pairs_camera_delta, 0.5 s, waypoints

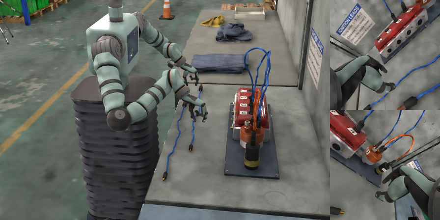R 140 40 1617, 13 95 28, 87 3 -49, 16, tips 13 20 104, 13 60 105, 6 36 62. L 137 -134 2028, 7 91 41, -99 2 12, 21, tips 13 -16 104, 13 -62 105, 5 -37 62. Base. Camera 1729, -4 -89 -45

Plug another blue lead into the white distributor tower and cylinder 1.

R: position x=-125 y=+113 z=-81 rotation rx=-27.5 ry=-19.3 rz=+10.4 grip=+1 thumb thumb_x=+0 thumb_y=+0 thumb_z=+0 index index_x=+0 index_y=+0 index_z=+0 middle middle_x=-1 middle_y=+0 middle_z=+0 | L: position x=-36 y=+36 z=+24 rotation rx=+32.1 ry=+2.2 rz=-1.9 grip=-1 thumb thumb_x=+0 thumb_y=+0 thumb_z=+0 index index_x=+0 index_y=+1 index_z=+0 middle middle_x=+0 middle_y=+0 middle_z=+0 | base forward=+0 left=+0 turn_left=+0.0
